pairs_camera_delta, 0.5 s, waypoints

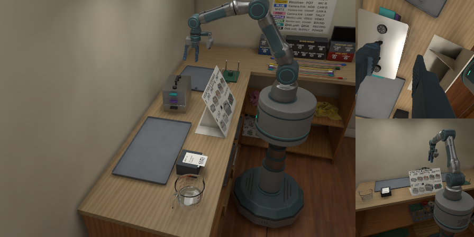R 114 -383 1921, 3 81 58, 98 9 -18, 60. Base. Camera 1116, -3 -82 -58

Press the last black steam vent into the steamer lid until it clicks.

position x=+7 y=+0 z=-3 rotation rx=-0.2 ry=+0.3 rz=-0.5 | base forward=+0 left=+0 turn_left=+0.0
